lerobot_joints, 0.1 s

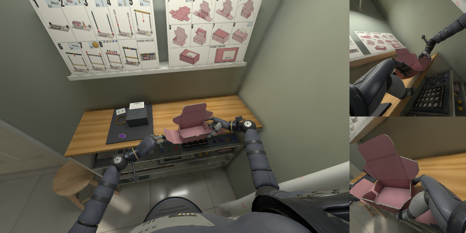R joints 6 23 13 87 83 -75 -6, 498 -250 847, -12 84 -53, 99 15 1, 93, tips 17 -6 124, 24 105 124, 7 99 125, -10 43 56, -22 42 51. L joints -4 18 -20 102 102 -42 -86, 436 3 850, 35 -71 -61, -27 55 -79, 37, tips 15 -21 124, 23 -73 125, 6 -73 125, -10 -40 66, -21 -39 60. Torso joints 713. Base. Head -9 49. Camera 126 -12 1422, 65 -10 -75, -15 -99 0
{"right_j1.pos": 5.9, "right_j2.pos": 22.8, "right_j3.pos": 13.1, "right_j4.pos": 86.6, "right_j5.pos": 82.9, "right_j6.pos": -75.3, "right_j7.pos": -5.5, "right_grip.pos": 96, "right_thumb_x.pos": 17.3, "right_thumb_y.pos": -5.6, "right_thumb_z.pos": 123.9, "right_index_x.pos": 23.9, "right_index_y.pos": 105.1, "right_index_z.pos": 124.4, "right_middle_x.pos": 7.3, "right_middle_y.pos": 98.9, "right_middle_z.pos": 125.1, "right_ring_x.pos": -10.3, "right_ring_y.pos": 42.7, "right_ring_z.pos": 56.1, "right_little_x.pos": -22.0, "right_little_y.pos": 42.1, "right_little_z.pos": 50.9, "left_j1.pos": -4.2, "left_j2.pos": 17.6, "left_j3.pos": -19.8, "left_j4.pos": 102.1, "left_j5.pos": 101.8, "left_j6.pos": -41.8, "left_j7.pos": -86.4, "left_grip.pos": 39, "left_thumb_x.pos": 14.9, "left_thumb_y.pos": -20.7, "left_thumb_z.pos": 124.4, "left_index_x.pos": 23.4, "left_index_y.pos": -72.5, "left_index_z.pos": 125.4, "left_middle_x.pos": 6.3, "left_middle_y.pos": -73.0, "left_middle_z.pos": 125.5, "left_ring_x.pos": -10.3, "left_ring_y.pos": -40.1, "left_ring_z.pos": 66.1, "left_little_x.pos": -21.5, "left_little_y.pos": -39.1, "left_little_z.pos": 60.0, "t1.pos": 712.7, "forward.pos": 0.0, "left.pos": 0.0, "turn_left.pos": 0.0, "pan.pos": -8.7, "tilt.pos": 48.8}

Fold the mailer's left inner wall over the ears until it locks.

{"right_j1.pos": 6.1, "right_j2.pos": 22.8, "right_j3.pos": 12.5, "right_j4.pos": 86.0, "right_j5.pos": 82.5, "right_j6.pos": -75.5, "right_j7.pos": -5.4, "right_grip.pos": 80, "right_thumb_x.pos": 15.3, "right_thumb_y.pos": 10.4, "right_thumb_z.pos": 124.9, "right_index_x.pos": 23.9, "right_index_y.pos": 98.1, "right_index_z.pos": 126.4, "right_middle_x.pos": 5.9, "right_middle_y.pos": 93.2, "right_middle_z.pos": 125.3, "right_ring_x.pos": -10.7, "right_ring_y.pos": 42.2, "right_ring_z.pos": 55.9, "right_little_x.pos": -21.6, "right_little_y.pos": 42.1, "right_little_z.pos": 50.8, "left_j1.pos": -4.0, "left_j2.pos": 17.5, "left_j3.pos": -20.0, "left_j4.pos": 102.0, "left_j5.pos": 101.5, "left_j6.pos": -41.7, "left_j7.pos": -86.2, "left_grip.pos": 39, "left_thumb_x.pos": 15.0, "left_thumb_y.pos": -20.8, "left_thumb_z.pos": 124.4, "left_index_x.pos": 23.4, "left_index_y.pos": -73.1, "left_index_z.pos": 125.5, "left_middle_x.pos": 6.3, "left_middle_y.pos": -74.0, "left_middle_z.pos": 125.8, "left_ring_x.pos": -10.4, "left_ring_y.pos": -40.2, "left_ring_z.pos": 66.1, "left_little_x.pos": -21.0, "left_little_y.pos": -38.9, "left_little_z.pos": 59.7, "t1.pos": 712.5, "forward.pos": 0.0, "left.pos": 0.0, "turn_left.pos": 0.0, "pan.pos": -8.6, "tilt.pos": 48.7}
